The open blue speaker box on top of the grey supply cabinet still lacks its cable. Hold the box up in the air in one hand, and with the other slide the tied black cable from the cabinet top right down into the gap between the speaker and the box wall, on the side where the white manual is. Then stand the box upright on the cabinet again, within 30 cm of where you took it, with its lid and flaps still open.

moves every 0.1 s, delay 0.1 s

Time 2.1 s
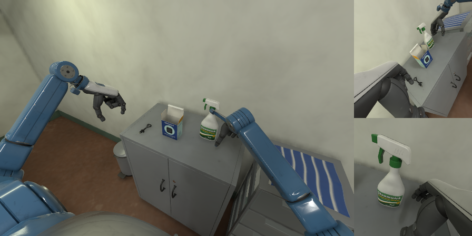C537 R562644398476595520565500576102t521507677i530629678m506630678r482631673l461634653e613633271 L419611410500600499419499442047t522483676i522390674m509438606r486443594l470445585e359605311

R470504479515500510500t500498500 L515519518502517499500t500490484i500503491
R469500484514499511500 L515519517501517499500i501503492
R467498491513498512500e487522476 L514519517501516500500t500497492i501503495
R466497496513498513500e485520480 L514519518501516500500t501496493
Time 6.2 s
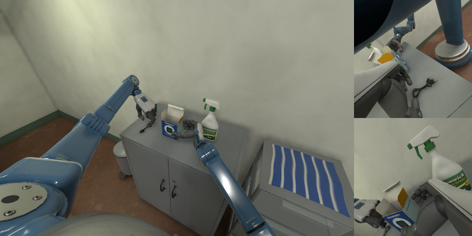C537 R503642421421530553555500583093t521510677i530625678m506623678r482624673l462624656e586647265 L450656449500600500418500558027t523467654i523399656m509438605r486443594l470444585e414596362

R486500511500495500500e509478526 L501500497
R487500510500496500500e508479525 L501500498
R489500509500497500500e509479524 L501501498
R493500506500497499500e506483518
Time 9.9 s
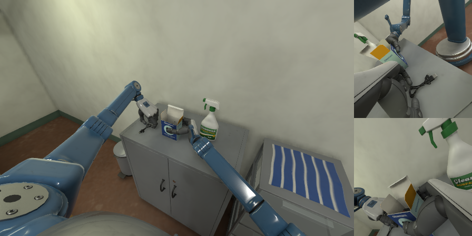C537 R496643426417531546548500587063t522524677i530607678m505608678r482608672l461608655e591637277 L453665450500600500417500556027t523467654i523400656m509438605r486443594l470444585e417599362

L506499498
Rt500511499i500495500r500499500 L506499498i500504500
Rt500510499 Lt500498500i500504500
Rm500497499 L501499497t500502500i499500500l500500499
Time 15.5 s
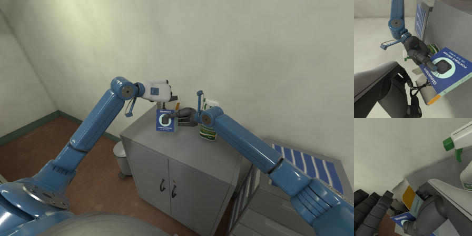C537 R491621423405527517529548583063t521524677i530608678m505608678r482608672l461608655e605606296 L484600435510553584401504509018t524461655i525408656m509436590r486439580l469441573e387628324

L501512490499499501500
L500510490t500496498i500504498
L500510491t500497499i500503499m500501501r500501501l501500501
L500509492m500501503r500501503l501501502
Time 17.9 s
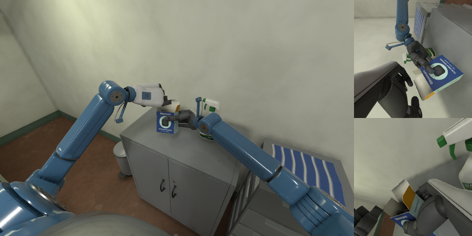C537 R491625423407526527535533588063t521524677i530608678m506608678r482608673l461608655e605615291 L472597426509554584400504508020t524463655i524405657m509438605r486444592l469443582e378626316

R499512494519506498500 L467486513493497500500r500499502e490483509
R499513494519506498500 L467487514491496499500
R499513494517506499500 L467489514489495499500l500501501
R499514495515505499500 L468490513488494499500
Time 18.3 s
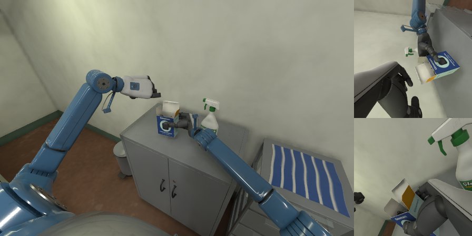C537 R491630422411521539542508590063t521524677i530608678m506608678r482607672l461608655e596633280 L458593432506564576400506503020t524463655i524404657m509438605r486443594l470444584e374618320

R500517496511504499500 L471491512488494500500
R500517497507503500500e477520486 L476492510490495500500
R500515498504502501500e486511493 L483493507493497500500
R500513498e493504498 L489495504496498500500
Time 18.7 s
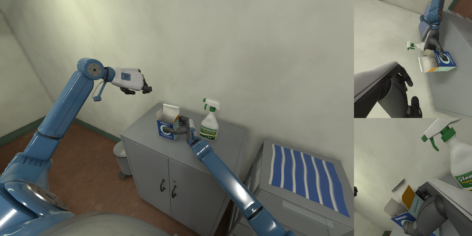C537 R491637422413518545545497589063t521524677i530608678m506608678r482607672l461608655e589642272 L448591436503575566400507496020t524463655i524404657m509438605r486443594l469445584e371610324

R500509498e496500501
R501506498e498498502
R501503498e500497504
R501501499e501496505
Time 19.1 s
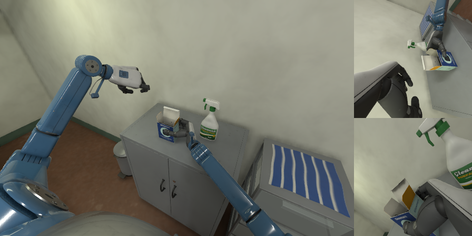C537 R491641421413517545546497589063t521524677i530608678m506608678r482607672l461608655e588642272 L446591437502576565400507494020t524463655i524404657m509438605r486443594l469445584e370609325

Re500497505 L500499498
R500499499
hold
hold
R501499498t501505500i499497500m500498500r500500501
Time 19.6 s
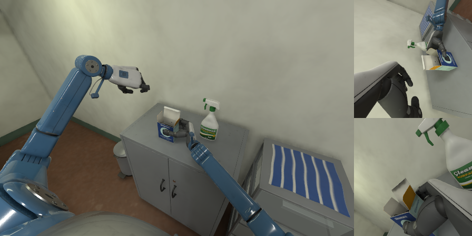C537 R491641422413517545546497589063t522524677i530608678m506608678r482607672l461608655e589642272 L446591437502576565400507494020t524463655i524404657m509438605r486443594l469445584e370609325

R502499498t500499500i500499500m500499500r500499500
R502499498i500501500m500501500r500501500l500501500
R502499497
R502499497t500500499i500501500m500501500r500502500l500502500
R503499497t500499500i500501500m500501500r500502500l500502500
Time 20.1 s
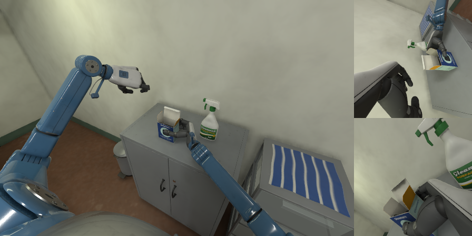C537 R492641421413517545546497589067t522522677i530610678m506609678r482608673l461609655e589642272 L446591437502576565400507494020t524463655i524404657m509438605r486443594l469445584e370609325

Rt500495500i500505500m500505500r500505500l500506500
R502498498t500493500i500508500m500508500r500509500l500510500
R503497497500501500500t500491500i500510500m500510500r500511500l501509500
R505497495499501499500t500491500i500510500m500511500r500511500l501509500
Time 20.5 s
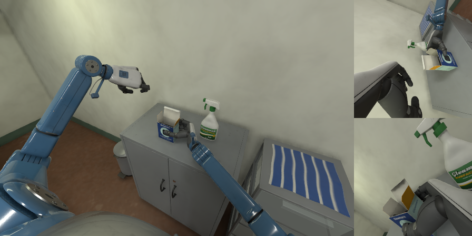C537 R493641421413517546546497589079t522516677i530616678m506616678r482616673l461618655e590642271 L446591437502576565400507494020t524463655i524404657m509438605r486443594l469445584e370609325

R508497491498502497500t500490500i500510500m500511500r500511500l501507500
R511494489497503496500t500490500i500510500m500511500r500511500l500507498e512497498
R514494486496504496500t500492500i500507500l499508497e514497496
R516494485495505496500l499508497e514498495
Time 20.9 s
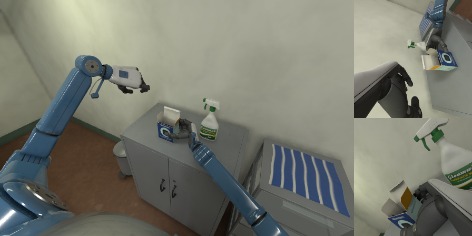C537 R497640418416523548549498587106t522503677i530630678m506630678r482631673l462628654e595643268 L446591437502576565400507494020t524463655i524404657m509438605r486443594l469445584e370609325

R515494480496505496500e513501492
R514493476497504496500e513504488
R513491471498503497500l500499501e512507483
R513490467499503499500l500499501e511509480
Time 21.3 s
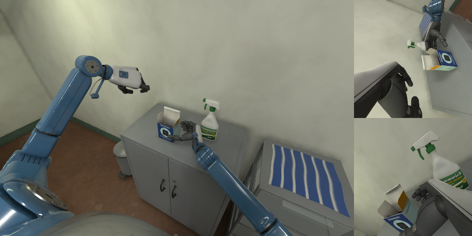C537 R503639410421530553556500583111t522500677i530632678m506632678r482633673l461635652e600645262 L446591437502576565400507494020t524463655i524404657m509438605r486443594l469445584e370609325

R511485464500502500500l499500500e513507479
R509482464500501500500l500501500e514505481
R507479467l500502499e514502486
R505481472e513500490
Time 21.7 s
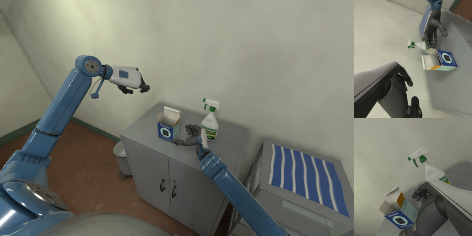C537 R508633396424532556559500581111t522500677i530632678m506632678r482633673l461634653e605649253 L446591437502576565400507494020t524463655i524404657m509438605r486443594l469445584e370609325

R504485480e511498494
R502489487e507497498
R501494493e504497500
Re502498502
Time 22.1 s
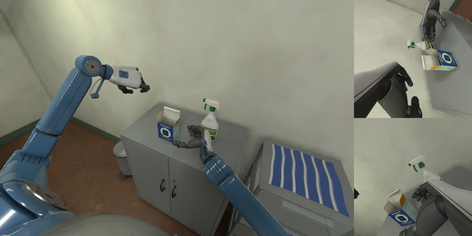C537 R510627389423532556559500581111t522500677i530632678m506632678r482633673l461635652e608648251 L446591437502576565400507494020t524463655i524404657m509438605r486443594l469445584e370609325

hold
hold
hold
hold
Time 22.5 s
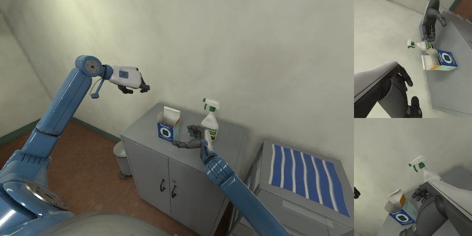C537 R510627389423531555558500581111t522500677i530632678m506632678r482633673l461635652e609648251 L446591437502576565400507494020t524463655i524404657m509438605r486443594l469445584e370609325

hold
hold
hold
hold
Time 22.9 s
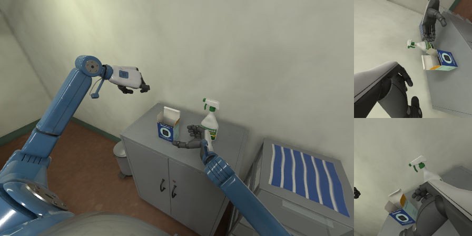C537 R510627389423531555558500581111t522500677i530632678m506632678r482633673l461635652e609648251 L446591437502576565400507494020t524463655i524404657m509438605r486443594l469445584e370609325

hold
hold
hold
hold
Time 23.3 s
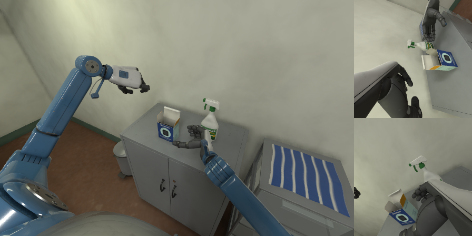C537 R510627389423531555558500581111t522500677i530632678m506632678r482633673l461635652e609648251 L446591437502576565400507494020t524463655i524404657m509438605r486443594l469445584e370609325

done
